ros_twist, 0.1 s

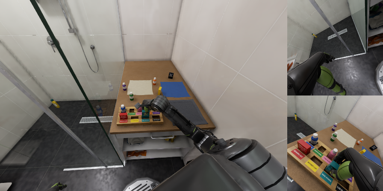R 453 -227 907, 7 15 -99, 97 -23 3, 16, tips 15 31 125, 21 63 125, 4 60 125, -12 57 122, -28 59 110. L 280 321 724, -17 0 -99, -99 0 17, 96, tips 15 12 123, 21 -106 124, 4 -106 125, -13 -107 122, -28 -104 102. Base. Head -27 42. Camera 95 -37 1422, 66 -34 -67, -45 -89 0

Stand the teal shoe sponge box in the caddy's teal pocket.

right_twist: {linear: {x: 0.003, y: 0.005, z: -0.016}, angular: {x: 0.00, y: 0.00, z: 0.00}}
right_gripper: {position: 0.001}
right_thumb: {thumb_x: 0.000, thumb_y: 0.000, thumb_z: 0.000}
right_index: {index_x: 0.000, index_y: 0.000, index_z: 0.000}
right_middle: {middle_x: 0.000, middle_y: 0.000, middle_z: 0.000}
right_ring: {ring_x: 0.000, ring_y: 0.000, ring_z: 0.000}
right_little: {little_x: 0.000, little_y: 0.000, little_z: 0.000}
left_twist: {linear: {x: 0.000, y: 0.000, z: 0.000}, angular: {x: 0.00, y: 0.00, z: 0.00}}
left_gripper: {position: 0.096}
left_thumb: {thumb_x: 0.000, thumb_y: 0.000, thumb_z: 0.000}
left_index: {index_x: 0.000, index_y: 0.000, index_z: 0.000}
left_middle: {middle_x: 0.000, middle_y: 0.000, middle_z: 0.000}
left_ring: {ring_x: 0.000, ring_y: 0.000, ring_z: 0.000}
left_little: {little_x: 0.000, little_y: 0.000, little_z: 0.000}
cmd_vel: {linear: {x: 0.000, y: 0.000}, angular: {z: 0.00}}
head: {pan: 0.00, tilt: 0.00}
